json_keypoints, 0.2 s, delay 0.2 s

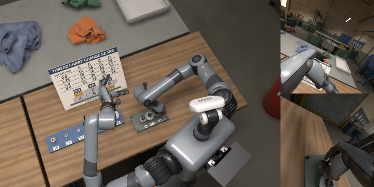R 379 -111 933, -1 1 -100, -87 -50 0, 29, tips 17 24 123, 26 70 124, 6 69 124, -13 40 67. L 486 84 1363, 15 -88 -45, -99 -15 -4, 96, tips 17 13 122, 29 -106 123, 6 -107 125, -18 -107 121. Base. Camera -66 464 2581, 32 -31 -89, -69 -72 0
{"right": {"points": [380.3, -111.6, 1052.9, 400.7, -98.4, 932.8, 358.0, -123.1, 933.0], "thumb": [17.1, 23.6, 123.3], "index": [25.6, 69.5, 124.2], "middle": [5.6, 69.4, 124.1], "ring": [-13.1, 40.2, 66.7]}, "left": {"points": [467.6, 189.8, 1417.5, 428.5, 75.9, 1360.3, 543.1, 93.1, 1365.5], "thumb": [16.8, 12.6, 122.0], "index": [29.1, -105.9, 123.5], "middle": [5.6, -106.9, 124.6], "ring": [-18.0, -107.0, 121.0]}, "base": [0.0, 0.0, 0.000]}

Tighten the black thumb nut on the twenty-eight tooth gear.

{"right": {"points": [379.8, -109.6, 1053.8, 391.7, -89.0, 933.6, 367.0, -131.8, 934.0], "thumb": [17.3, 23.7, 123.4], "index": [26.1, 69.4, 124.2], "middle": [5.6, 69.1, 124.1], "ring": [-13.3, 40.2, 66.1]}, "left": {"points": [467.3, 189.6, 1417.7, 428.2, 75.7, 1360.6, 542.8, 92.8, 1365.7]}}
